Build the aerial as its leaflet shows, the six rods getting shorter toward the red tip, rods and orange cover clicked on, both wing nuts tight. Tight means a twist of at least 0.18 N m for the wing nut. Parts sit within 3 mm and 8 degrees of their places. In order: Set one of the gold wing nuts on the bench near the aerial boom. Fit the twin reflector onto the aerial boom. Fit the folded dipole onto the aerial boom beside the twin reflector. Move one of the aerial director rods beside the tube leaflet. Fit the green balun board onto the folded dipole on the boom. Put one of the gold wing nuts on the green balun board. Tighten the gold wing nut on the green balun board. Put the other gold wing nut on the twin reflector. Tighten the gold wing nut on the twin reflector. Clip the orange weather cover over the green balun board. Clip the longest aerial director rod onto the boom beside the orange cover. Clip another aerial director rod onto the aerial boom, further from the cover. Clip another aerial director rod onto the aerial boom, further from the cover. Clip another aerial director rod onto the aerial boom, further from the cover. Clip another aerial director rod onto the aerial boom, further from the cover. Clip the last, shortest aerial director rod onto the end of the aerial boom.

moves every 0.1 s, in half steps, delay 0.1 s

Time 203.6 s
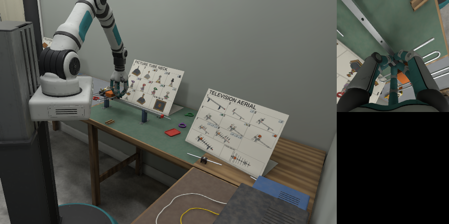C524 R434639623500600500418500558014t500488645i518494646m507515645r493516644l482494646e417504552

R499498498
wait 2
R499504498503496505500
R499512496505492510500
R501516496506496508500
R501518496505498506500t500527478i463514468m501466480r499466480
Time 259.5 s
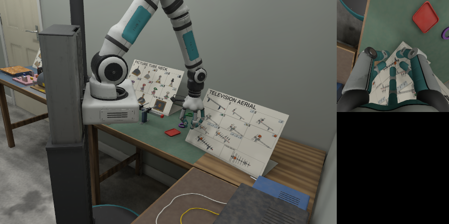C524 R539638531499600501594500534035t500474647i525492647m515521646r485521647l475492647e490489508

R548498446498568499500
R550500446499568498500
R550500446501568498500
R550500446500568500500
R550498446500568500500
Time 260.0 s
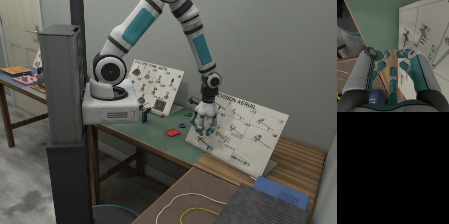C524 R553639516500600501595500469035t500474647i525492647m515521646r485521647l475492647e497492501

R550500446498570499500
R550500446498570499500
R550500444500568500500
R553498443501568498500
R553500443498568499500
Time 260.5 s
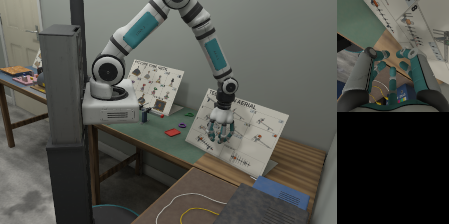C524 R567639501500600501555501416035t500474647i525492647m515521646r485521647l475492647e504496494

R553500441498568499500
R555500442500568500500
R558498440501568498500
R559498436499568498500
R562500433498570499500
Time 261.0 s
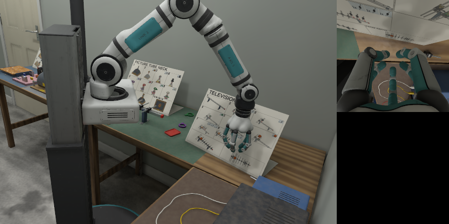C524 R582639486500600501498500400035t500474647i525492647m515521646r485521647l475492647e511502488

R565500430500570500500
R568500427500566500500
R570502427499562498500
R567512430499552498500
R556522438500540500500
